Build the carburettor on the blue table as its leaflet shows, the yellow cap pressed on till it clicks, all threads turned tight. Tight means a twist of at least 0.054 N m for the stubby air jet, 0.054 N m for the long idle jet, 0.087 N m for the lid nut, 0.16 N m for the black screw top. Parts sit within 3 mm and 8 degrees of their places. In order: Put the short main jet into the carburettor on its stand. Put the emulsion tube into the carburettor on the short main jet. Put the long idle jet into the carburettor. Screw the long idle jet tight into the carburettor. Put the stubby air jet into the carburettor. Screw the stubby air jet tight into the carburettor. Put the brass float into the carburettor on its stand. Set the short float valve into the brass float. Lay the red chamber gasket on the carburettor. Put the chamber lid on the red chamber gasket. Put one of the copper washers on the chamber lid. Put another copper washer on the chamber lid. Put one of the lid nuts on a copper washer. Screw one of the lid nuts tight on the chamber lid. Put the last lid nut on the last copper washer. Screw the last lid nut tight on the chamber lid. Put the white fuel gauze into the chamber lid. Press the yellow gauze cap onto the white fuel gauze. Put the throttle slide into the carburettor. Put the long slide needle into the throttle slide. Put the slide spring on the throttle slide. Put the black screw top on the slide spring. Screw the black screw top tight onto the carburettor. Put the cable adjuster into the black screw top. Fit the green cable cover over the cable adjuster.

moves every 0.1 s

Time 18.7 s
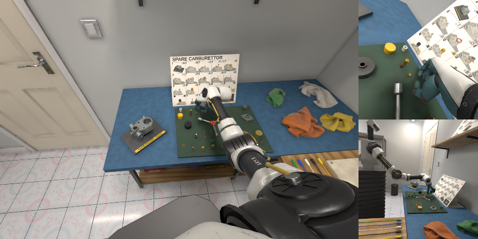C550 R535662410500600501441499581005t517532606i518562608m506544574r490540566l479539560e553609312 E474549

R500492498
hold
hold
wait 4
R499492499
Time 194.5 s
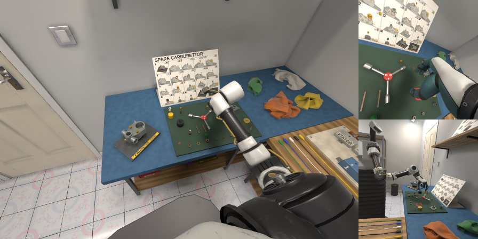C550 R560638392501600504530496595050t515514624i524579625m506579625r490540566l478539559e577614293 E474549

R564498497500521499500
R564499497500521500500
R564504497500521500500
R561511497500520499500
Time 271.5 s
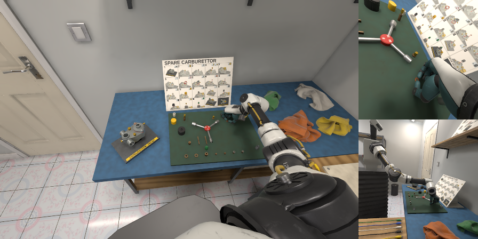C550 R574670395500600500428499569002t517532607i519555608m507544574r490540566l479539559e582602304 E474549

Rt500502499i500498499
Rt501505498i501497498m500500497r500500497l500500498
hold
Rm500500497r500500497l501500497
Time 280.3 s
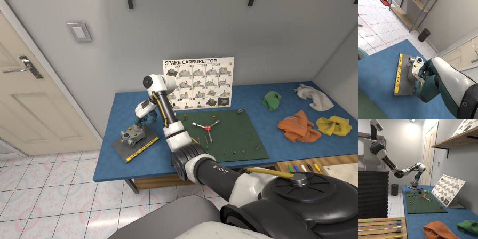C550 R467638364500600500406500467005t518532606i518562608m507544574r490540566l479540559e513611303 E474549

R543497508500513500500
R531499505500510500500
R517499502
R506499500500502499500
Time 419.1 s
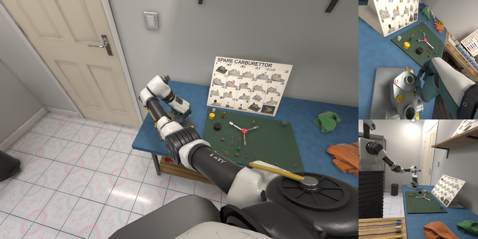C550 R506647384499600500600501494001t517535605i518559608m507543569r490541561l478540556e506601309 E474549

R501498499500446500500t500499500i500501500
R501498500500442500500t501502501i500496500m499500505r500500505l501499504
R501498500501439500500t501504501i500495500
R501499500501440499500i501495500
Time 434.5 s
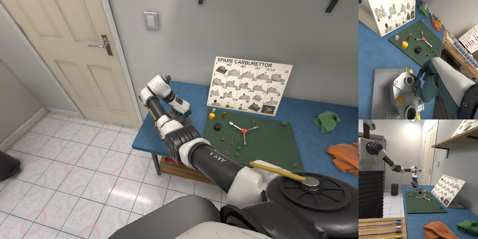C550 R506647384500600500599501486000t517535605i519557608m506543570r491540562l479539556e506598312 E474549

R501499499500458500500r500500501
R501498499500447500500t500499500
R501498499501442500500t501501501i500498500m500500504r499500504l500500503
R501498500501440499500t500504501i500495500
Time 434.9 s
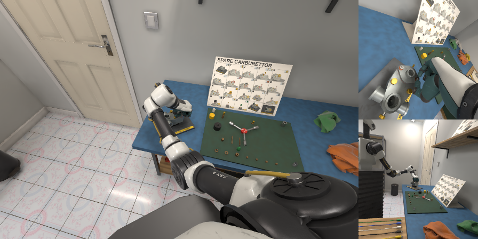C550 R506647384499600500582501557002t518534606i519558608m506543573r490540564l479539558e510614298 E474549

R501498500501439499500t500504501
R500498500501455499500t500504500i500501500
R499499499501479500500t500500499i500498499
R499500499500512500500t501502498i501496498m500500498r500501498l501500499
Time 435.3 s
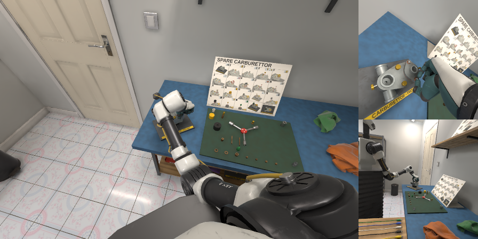C550 R507647385500600500546500589000t517536606i518557608m506543574r490540566l478539559e518622289 E474549

R499500498499541501500t500501498i501495498m500500497r500500497l501500497
R498500498499557500500t501503498m500500497
R497500497500560500500m500500497r500500497
R497499497500558499500t501504498i500495498m500500497l500500498
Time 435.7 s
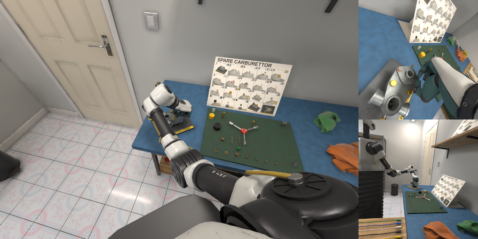C550 R506647384499600500595500533000t517536605i519556608m507543570r490540562l479539557e510613299 E474549

R497499498500556500500t501505499m500500497r500501497l500500498
R498499498499547500500t501503499i501496498m500500499r500500499
R499498498499529500500t500501500i500499500m500500501r500500501l500500501
Rt500498500i500501500m500500502
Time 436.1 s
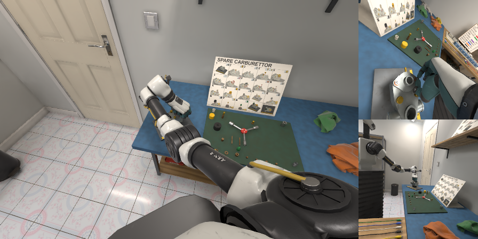C550 R506647384500600500598500480000t517536606i519556608m507543569r490540562l478539556e505598312 E474549

Rt500497500i500503500
hold
Rt500499500i500503500
Rm500500502r500500502l501500502
Rt500500501m500500503
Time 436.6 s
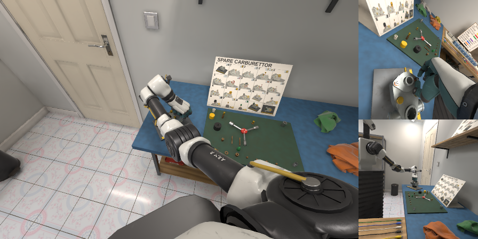C550 R506647384500600500598500479003t517533605i519560608m507543571r490540563l478539557e505597313 E474549

Rr500500502l500500502
Ri499501500m500500502r500500502l500500502
hold
hold
R500499499501486500500
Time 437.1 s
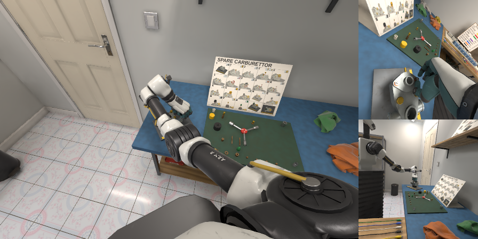C550 R506647384500600500598500479004t517533606i518561608m507543574r490540566l479539560e505597313 E474549

R500499499501466500500
R501499498500450500500
R501498499500444499500
R501498500501441499500t501505500i501495500
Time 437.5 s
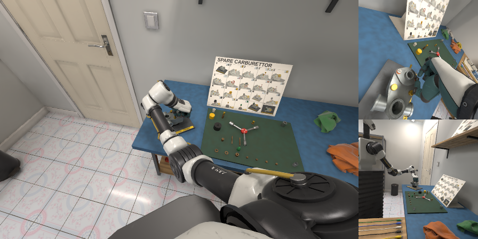C550 R507647384499600499592501538004t517533606i518561608m507543574r490540566l479539560e509612300 E474549

R500499500501439500500
R501498501501446500500i500495500
R500498500501467499500t500498500i500499500
R500499500500495500500t500501498i501497498m500500499r500500499l500500499
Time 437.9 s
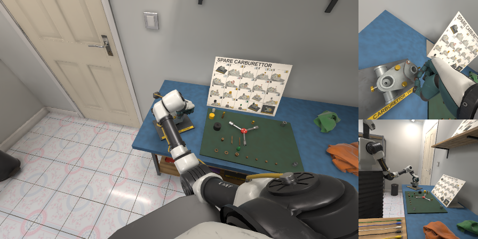C550 R507647385500600500546500589000t518536607i518557608m507543574r490540566l479539560e518622290 E474549

R498501499500527501500m500500497r500500497l500500498
R497500498500550500500t500503498i500496498l501500497
R497499497500560500500i500497499m500500497r500500497
R497499497500560500500t501504499i500496499m500500497r500501498l501501498
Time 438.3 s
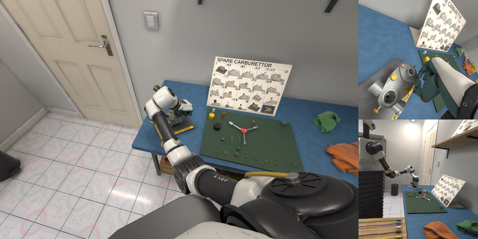C550 R506647385499600500586500552000t517536605i519556607m507543571r490540563l479539557e511615297 E474549

R498499498499557500500i501495498m500500497r500501498l500500498
R498499498499554500500r500500498l500500498
R499499498499539499500t500502499i500498499m499500500r500500499l500499500
R499499498t500499500i500501500m500500502r500500501l500500501
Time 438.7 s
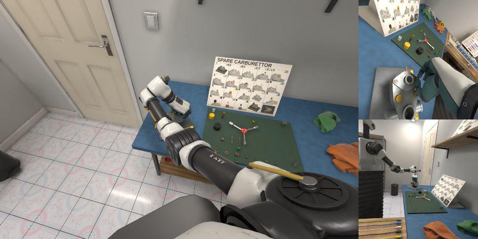C550 R506647384500600500599500484000t517536606i519556608m507543568r490540561l479540555e505599312 E474549

R500499499500491500500t500497500i500503500
R500499499500467501500r500500501
R501499498500451500500t500499500
R501498498500444500500i499502500m500500502r500500502l500500502
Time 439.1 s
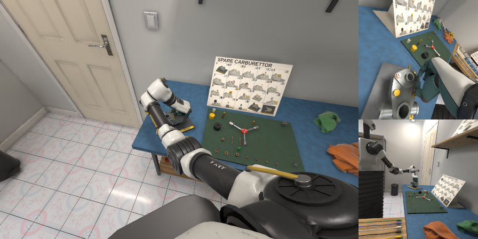C550 R506647384499600500598501519003t517534606i519559608m507543570r490541562l478540556e508608304 E474549

R501498499501441499500t500504501i500495500m499500504r500500504l500499503
R501498501501440500500i500495500
R501498501501445499500t501504501
R500498500501466500500t500498500i500499499
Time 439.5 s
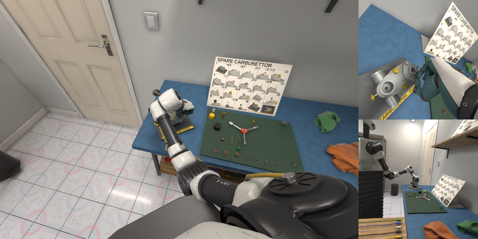C550 R507647385500600500554500584000t517536607i518557608m506543574r490540566l478539559e516621290 E474549

R499499499500495500500t501502498i501497498r500500499
R498500499500528500500m500500498r500500497l501501498
R497500498500550500500i501496498m500500497
R497500497500560500500t500503499r500500497l501501497
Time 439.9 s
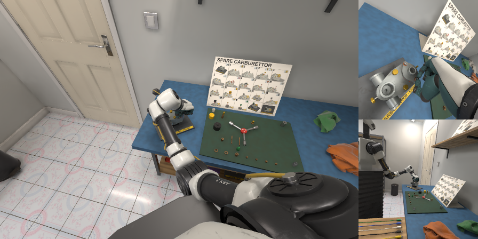C550 R506647385500600500573500568000t517536606i519556607m506543572r490541563l479539558e513618294 E474549

R497500497500560500500t501504498m500500497r500500497
R497500498499557500500i501495498m500500497l500500498
R498499498499554500500r500500498l500500498
R499499498499539500500t500502500i500497499m501500500r500500499l500500499
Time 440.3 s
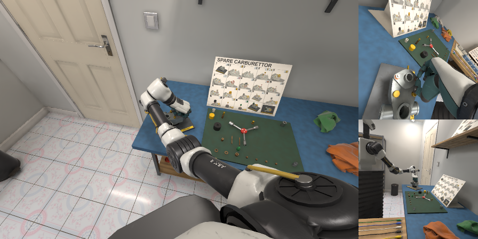C550 R506647384499600500600501496000t517536605i519557608m506543568r490540561l479540555e506602309 E474549

Rt500499500i499500500m500500502r500500501l500500501
R500499499500492500500t500497500i500503500
R500499499500468500500
R501499498500453500500t500499500i500502500
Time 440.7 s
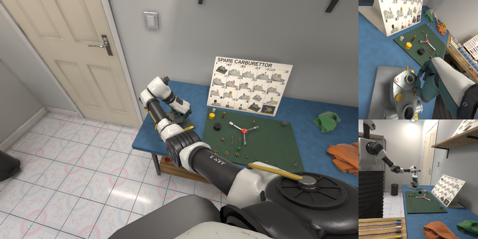C550 R506647384499600500600501500002t517534605i519559608m506543570r490540562l479540556e506603308 E474549

R501498499500446499500i500501500m500500501r500500501
R501498499501442499500t501504501i500495500m500500504r500500504l500499504
R501498500501440500500
R501498501501444500500t500504501i499500500
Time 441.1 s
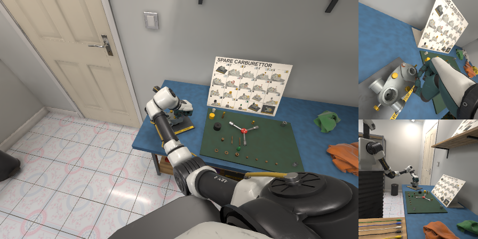C550 R507647385500600499570501571000t518536606i519558608m506543573r490540565l478539559e514618293 E474549

R500498500501464500500t500499500i500499499
R499499499500492500500t500502498i501496498m500500499r500500499l501501499
R499500499500525500500m500500497r500500497l501501498
R498500498500548500500l501500497
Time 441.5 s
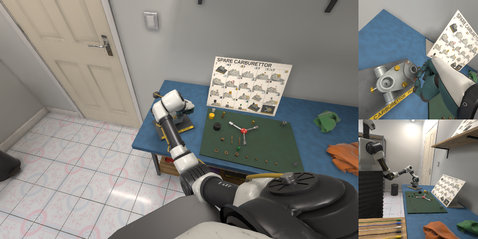C550 R506647385500600500556500583000t517536606i519556607m506543573r490540564l479539559e516620291 E474549

R497500498500559500500t501503498m500500497r500500497l500500497
R497500498499561500500t501504498i500496498m500500497r500500497
R497500498499558500500t501505498m500500497l500500498
R498499498499555500500i500494497
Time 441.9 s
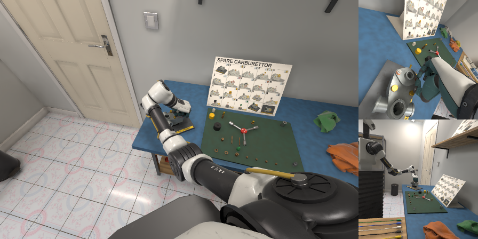C550 R506647385499600500599501516000t517536605i519557608m506543569r491540561l479539556e507607305 E474549

R499499497500541499500t501502500i501497499
R499499498500520499500t500499500i501500500m500500502r500500501l500500501
R500499498499494500500t500497500i500502500m500500502
R500499499499471501500i500503500
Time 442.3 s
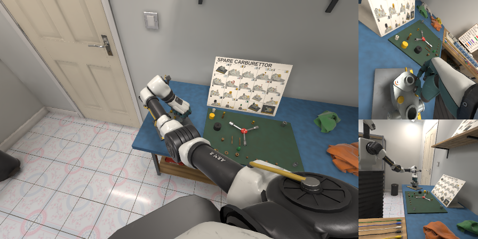C550 R506647384500600500599500485000t517536605i519558608m506543570r491540561l479539556e505599311 E474549

R501499498500455500500t500499500
R501498499501447500500i500501500
R501498499501442499500t501504501i500495500m500500504r499500505l500500504
R501498500501439499500
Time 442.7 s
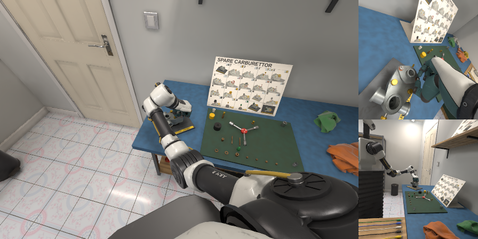C550 R506647384499600500585501553001t517535605i519559608m506543571r490540562l479539557e511615296 E474549

R501498501501443499500i500497500
R500498500500462500500t500499500i500498499r500500501
R499499500500489500500t500502498i501496497m500500499r500500498l501500498
R499500499500522500500m500500497r500500497
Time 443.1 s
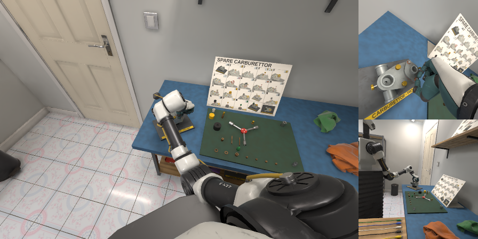C550 R506647385500600500546500589000t518536606i519556608m506543574r490540566l478539560e517622290 E474549

R498500498500547500500t500504498r500500497l501500497
R497499497500559500500m500500497r500500497l500500497
R497499497500561500500t501505498i500496499m500500497r500500497
R497499498500557500500t501505498i500495498m500500497r500500497l500500498
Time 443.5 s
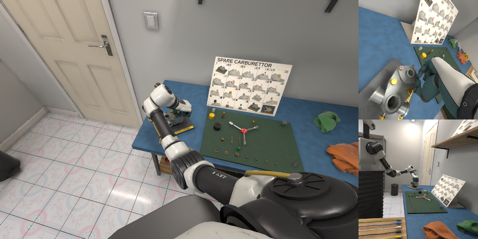C550 R506647384500600500593500537000t517536605i519557608m506543570r490540562l479539556e509612300 E474549

R498499498499555500500i501494498m500500497l501501498
R499499497499543500500t501503499i501497499m500500499l500500499
R499499497499523500500t501500500i501500500m500500502r500500501l500500501
R499499498t500498500i500502500
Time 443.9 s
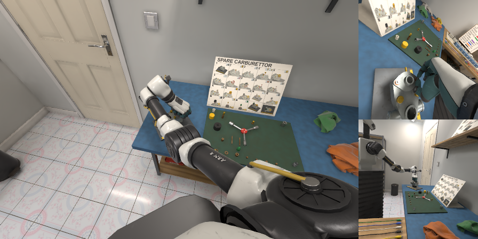C550 R506647384500600500598500480000t517536605i519557608m506543568r490540560l478540555e505598312 E474549

R500499498500502500500t500497500i499502500
hold
Rt500499500
Ri500501500m500500501r500500502l500500501
Rt501500501m500500502l500500502
Rt501499501i500501500m500500502r500500502
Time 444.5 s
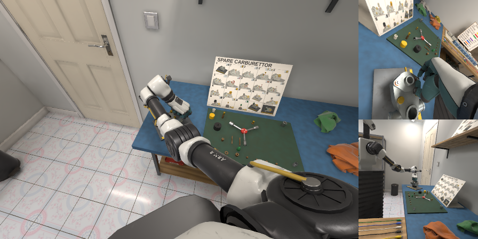C550 R506647384500600500598500479002t517534606i518560608m506543571r490540563l478540557e505597313 E474549

Rm500500502r500500502l501500502
Rm500500502r500500502
R499498499500497500500t500498500i500502500m500500502r500500502
R500498499500485500500l500500501
R500498499500470500500t500499500
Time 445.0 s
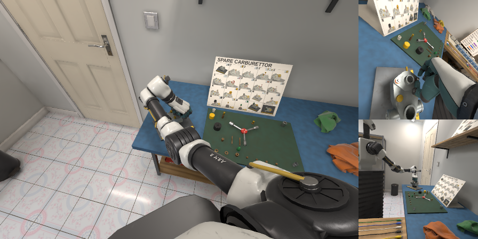C550 R506647384500600500600500492005t518532606i518562608m506543574r490540566l479540559e506599311 E474549

R501498499500460500500
R500498499501455500500
R500499499501453500500
R501499500501452499500
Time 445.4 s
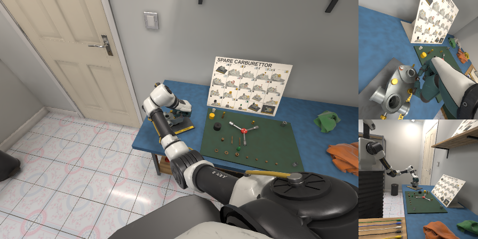C550 R506647384499600500585501553005t518532606i518562608m506543574r490540566l478539559e510613298 E474549

R501498500501452499500
R500498500500452500500
R500498500500456500500
R500498500501462500500
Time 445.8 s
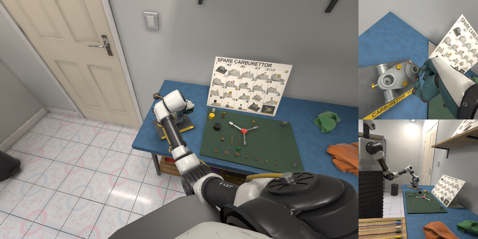C550 R506647385500600500537500593005t518532606i518562608m506543574r490540566l478539559e518622290 E474549

R499499499504476499500
R499499498505490499500
R499499498504499499500
hold
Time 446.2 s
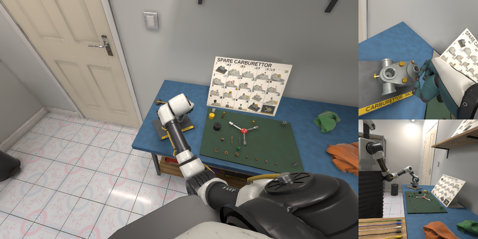C550 R506647385501600505523495597005t518532606i518562608m506543574r490540566l478539559e522624286 E474549

Ri499499499
Rt500505500i500495500
hold
Ri501495500
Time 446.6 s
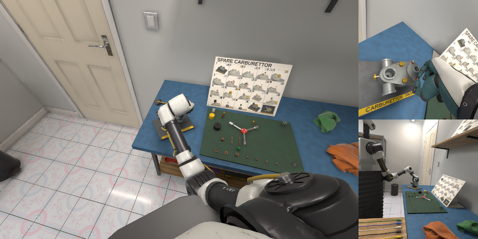C550 R506647385501600505523495597001t518535607i518558608m506543574r490540566l478539559e522624286 E474549

Rt500497500i501495500
R499498499i501495500
Rt500502498i500495497m500500499r500500499l501500499
Ri500496497m500500498r500501498l501500498
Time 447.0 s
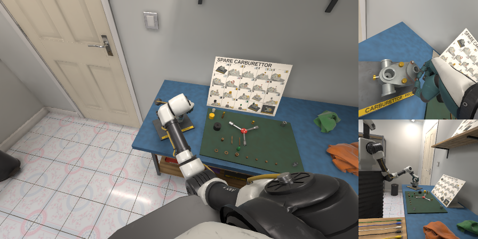C550 R506647385501600505523495597000t518534606i519555608m506543573r490540565l479539559e522624286 E474549

Rt501505498i501496497
R499499498500501500500m500500498
R499499498500508500500t500504498i501495497r500500499l500500499
R499499498500517500500t500505498i501494497
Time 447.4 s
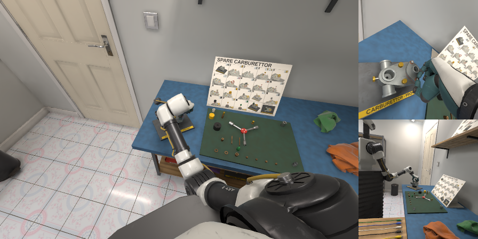C550 R506647385501600505530495595000t517535606i519556608m506543571r490540563l479540557e521624286 E474549

R499499498500523500500m500500499r500500499
R499499498500526500500t501506498i501493497l500500499
R499499498500527500500
R499499497500527499500t502507497i501492496m500500499r500501499
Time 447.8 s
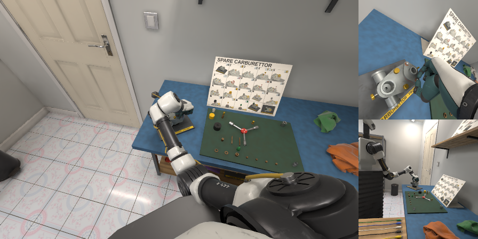C550 R506647385503600504562495578000t516535606i519556608m507543570r490540563l479540556e515621289 E474549

R499500497500527499500
R499500497500527500500t502508496i502490494
R499500498500527500500
R499500498499527500500t502509495i502489493m500500499r500500499l500500499
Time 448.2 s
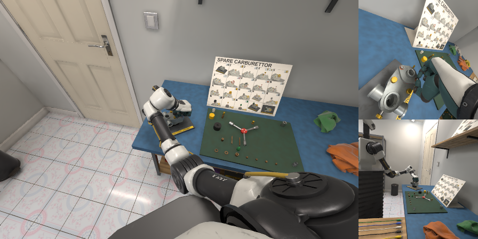C550 R506647385504600503586495550000t517536606i518556608m507543570r490541562l479540556e510615295 E474549

R499500498499525500500
R499500498500522500500t503510495i503488493
R499500498500514500500t503511494i503488492
R499500498500506500500t502509496i502490494
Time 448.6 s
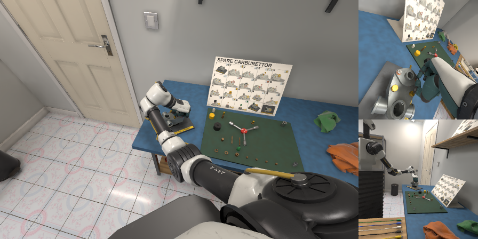C550 R506647385505600502596495527000t517535606i518556608m507543569r490541561l478540555e507609302 E474549

Rt501503499i501497499
Rt500499500i500501500
Rt500496501i500503500
Rt500495500i499505500
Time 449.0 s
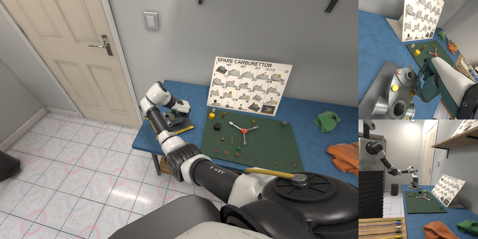C550 R506647384505600501596495526002t516533606i519558608m507543569r490541561l478540555e507609302 E474549

Rt500497500i499504500
Ri499504500m500500501r500500501l500500501
Rm500500502r500500502l500500502
Rt501500501i500501500m500499503r500499503
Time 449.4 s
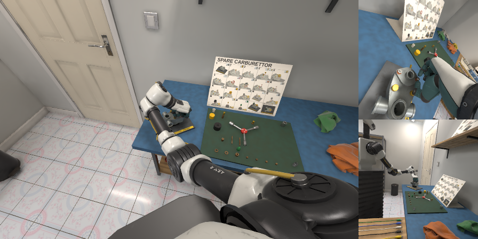C550 R506647384505600501596495526006t516532606i518563608m507543570r490541563l478540557e507609302 E474549

Rm500500504r500499503l500500502
Rm500500502r500500502
Rm500501502r500500502l500500502
hold
Rl501500501
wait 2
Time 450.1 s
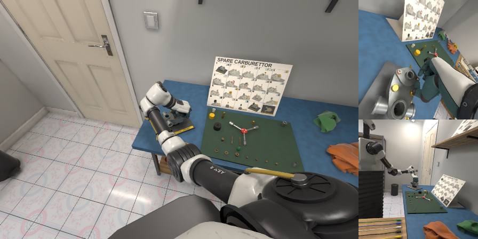C550 R506647384505600501596495526006t517531607i518563608m507543574r490540566l479540559e507609302 E474549

R500498499500485500500
R500497499500470500500
R501498498500463500500
R501497499501464500500
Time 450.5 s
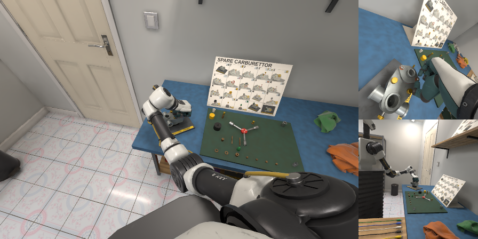C550 R507647384504600502583496556006t517531607i518563608m507543574r490540566l479540559e510616295 E474549

R500498499501477500500
R500498500500491500500
R499499500
hold
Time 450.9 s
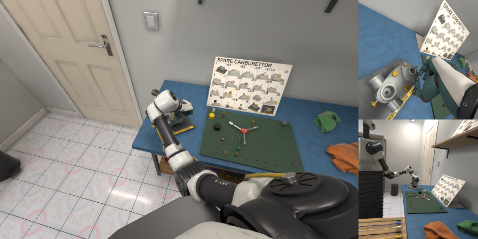C550 R507647385503600503569496572006t517531607i518563608m507543574r490540566l479540559e513619291 E474549

hold
Rt500505500i501494500
hold
Ri500494500
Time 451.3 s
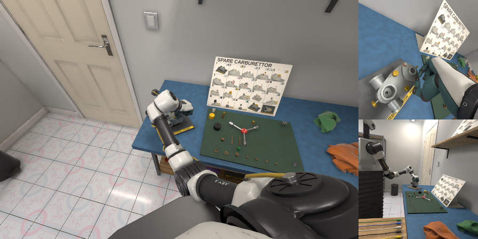C550 R507647385503600503569496572001t517534607i519558609m507544574r490540566l479540559e513619291 E474549

Rt500497500i500494500
Rt501501498i501495497
Ri501496497m500500499r500500499l500500499
Rt500504498i501496497r500500498
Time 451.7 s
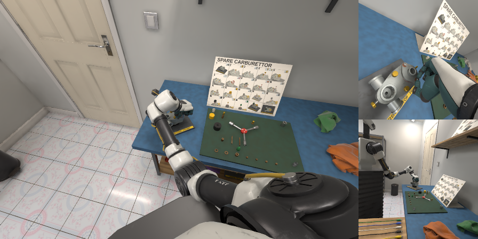C550 R507647385503600503569496572000t518534606i519556608m507544573r490540565l479540559e513619291 E474549

Rm500500498l500500498
R499499498501501499500t500505498i501495497r500500498
R499499498501508499500i501494497m500500498
R499499498500516500500t500506498i501493497r499501498l500500499
R499499498500522500500
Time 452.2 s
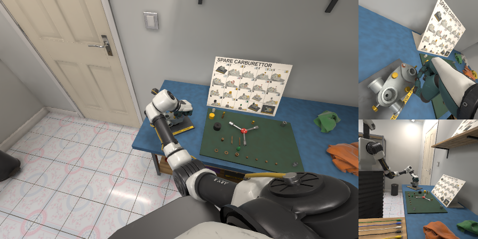C550 R507647385504600503577495564000t517535606i519556608m507544571r490540563l479540557e511617293 E474549

R499499498500524500500t501507497i501492496m500500499
R499499497500526500500
R499499498500526500500t503508496i502491495m500500499
R499499498499525500500
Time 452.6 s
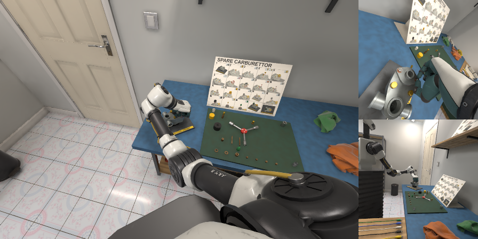C550 R507647385505600502594495533000t516535606i519555608m507544570r490541562l478540557e508611300 E474549

R498499498499525500500t502509495i502490494m500500499r500500499l500500499
R498499498500526500500
R499499498500526500500t503510495i502489493
R499499498500524500500
